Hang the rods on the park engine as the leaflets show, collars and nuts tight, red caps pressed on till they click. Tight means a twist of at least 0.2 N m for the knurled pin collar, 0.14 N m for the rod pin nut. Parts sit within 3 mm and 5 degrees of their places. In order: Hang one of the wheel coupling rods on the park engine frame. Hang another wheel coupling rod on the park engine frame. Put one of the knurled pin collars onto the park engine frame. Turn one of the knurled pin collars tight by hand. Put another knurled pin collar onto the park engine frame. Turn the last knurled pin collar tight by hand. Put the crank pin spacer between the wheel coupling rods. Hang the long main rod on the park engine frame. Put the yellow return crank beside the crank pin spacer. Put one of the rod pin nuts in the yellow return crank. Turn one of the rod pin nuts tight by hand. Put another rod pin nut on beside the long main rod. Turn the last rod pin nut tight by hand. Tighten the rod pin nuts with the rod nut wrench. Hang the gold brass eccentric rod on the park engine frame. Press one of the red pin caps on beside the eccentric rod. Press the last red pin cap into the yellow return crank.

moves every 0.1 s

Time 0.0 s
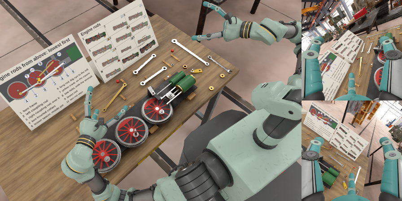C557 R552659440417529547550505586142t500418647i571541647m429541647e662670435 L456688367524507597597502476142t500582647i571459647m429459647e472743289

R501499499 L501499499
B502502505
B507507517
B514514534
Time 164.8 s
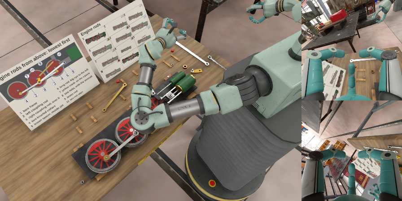C557 R636714533431558544457516411034t500475633i522513633m479512633e744676487 L529688469551523583586488451038t500527633i523487633m477487633e494693353

Le496473495
Le497475496
hold
hold
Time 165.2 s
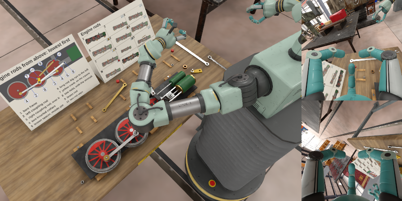C557 R636714533431558544457516411034t500475633i522513633m479512633e744676487 L529688469551523583586488451038t500527633i523487633m477487633e493685351

Le499494501
hold
hold
hold
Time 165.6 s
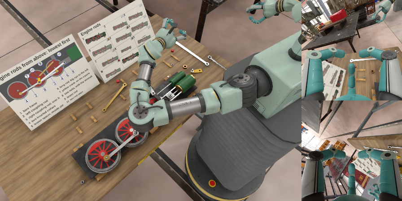C557 R636714533431558544457516411034t500475633i522513633m479512633e744676487 L529688469551523583586488451038t500527633i523487633m477487633e493683351

hold
L505501501492500503500
L511505504483499506500
L518511508471498510500
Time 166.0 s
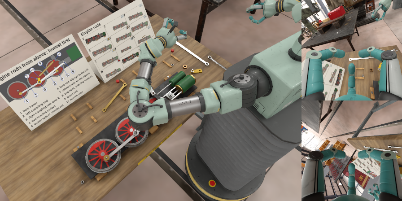C557 R636714533431558544457516411034t500475633i522513633m479512633e744676487 L530689470550529581586486451038t500527633i523487633m477487633e492682353

L522519511462495513500
L524527514456493517500
L525535515453491519500
L524542515455490520500
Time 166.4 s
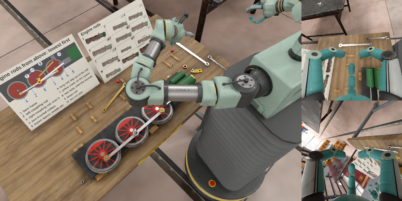C557 R636714533431558544457516411034t500475633i522513633m479512633e744676487 L537697473542564564590481461038t500527633i523487633m477487633e490672374

L524548513458489520500
L521554510463490519500
L519558508468491518500
L516561507474493515500
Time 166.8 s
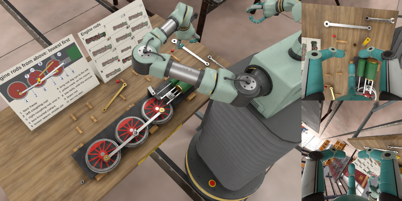C557 R636714534431558544457516411034t500475633i522513633m479512633e744676487 L544717477517595526597488481038t500527633i523487633m477487633e495664403

L513562506479494512500
L511564504484496510500
L508564502487497508500
L506562501491498506500
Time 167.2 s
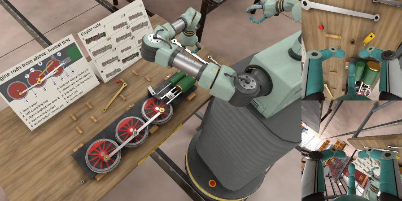C557 R636714533431558543457516411034t500475633i522513633m479512633e744676487 L548738479503600505599497488038t500527633i523487633m477487633e503668420

L504558500494498504500
L502548500
L501536499
L501521499
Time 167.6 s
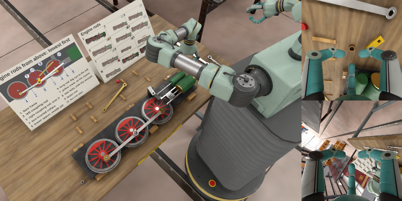C557 R636714533431558543457516411034t500475633i522513633m479512633e744676487 L549755479500600500599500490038t500527633i523487633m477487633e507678426

L500510498
hold
hold
hold
hold
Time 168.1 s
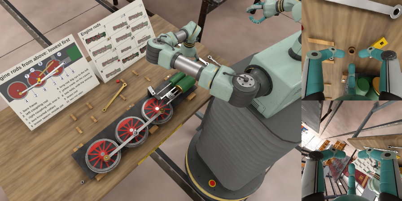C557 R636714533431557544457516411034t500475633i522513633m479512633e744676487 L549758479500600500599500490038t500527633i523487633m477487633e507680426

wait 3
L500507499
L500516499
L501522499
L500522499
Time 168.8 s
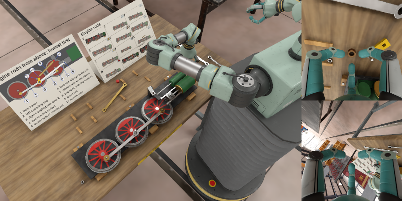C557 R636714533431558544457516411034t500475633i522513633m479512633e744676487 L549762479500600500599500490038t500527633i523487633m477487633e507682426

L500515499
hold
hold
L500500499t500495500i496502500m504502500
